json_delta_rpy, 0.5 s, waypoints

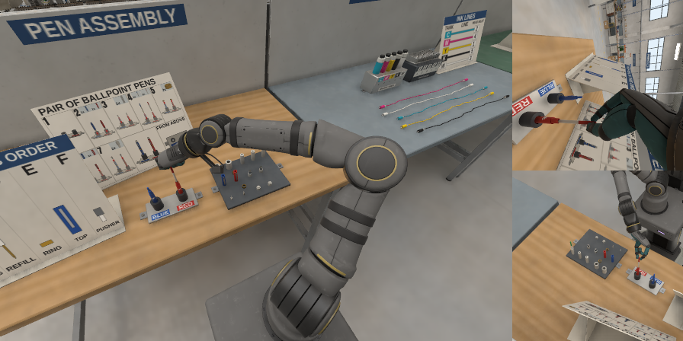R 490 156 171, 57 10 -82, 0 99 12, 0, tips 13 32 104, 13 48 105, 6 37 59. Base. Camera 10 124 614, 60 -29 -74, -44 -90 0

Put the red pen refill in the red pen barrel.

{"arm": {"position": {"x": 1.6, "y": 0.7, "z": -51.9}, "thumb": {"thumb_x": 0.0, "thumb_y": 1.6, "thumb_z": -0.5}, "index": {"index_x": 0.4, "index_y": -0.2, "index_z": 0.6}, "middle": {"middle_x": 0.0, "middle_y": -0.1, "middle_z": -0.2}}, "base": {"forward": 0.1, "left": 0.0, "turn_left": -0.1}}
